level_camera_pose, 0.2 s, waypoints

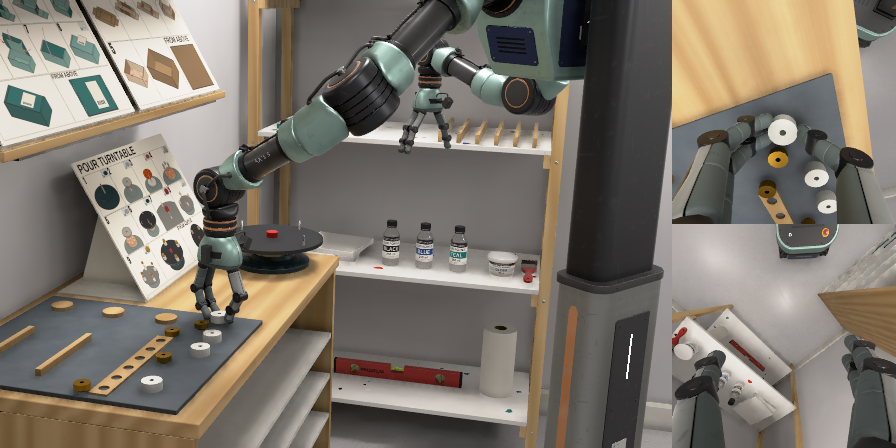R 243 369 2284, 0 100 0, -79 0 -61, 126, tips 0 -75 146, 12 74 147, -12 74 147. L -193 566 1545, 0 100 0, 81 0 -59, 25, tips 0 22 146, 12 -20 147, -12 -20 147. Base. Camera 595, 1 25 97, 100 -3 0
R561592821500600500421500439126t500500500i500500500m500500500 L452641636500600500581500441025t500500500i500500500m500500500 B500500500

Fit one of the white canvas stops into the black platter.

L452636638500600500581500441007t500473488i500520492m500521492
